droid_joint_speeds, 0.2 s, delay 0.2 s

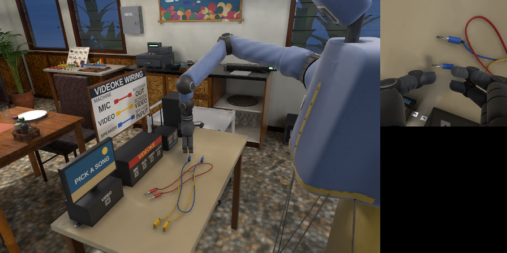R joints 101 44 -116 117 -72 -1 61, 655 -246 64, -1 -3 -100, -18 98 -3, 25, tips 0 -25 159, 15 23 160, -15 23 160. Torso joints 679. Base. Camera 351 916 747, 22 -88 -42, -97 -23 -3

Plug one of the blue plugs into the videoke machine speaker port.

[-0.12, 0.03, 0.15, -0.01, -0.13, -0.06, 1.81, 0.83, 0.000, 0.000, 0.000, 0.000, 0.000, 0.000, 0.000, 0.000, 0.000, -0.003, 0.000, 0.000, 0.00]
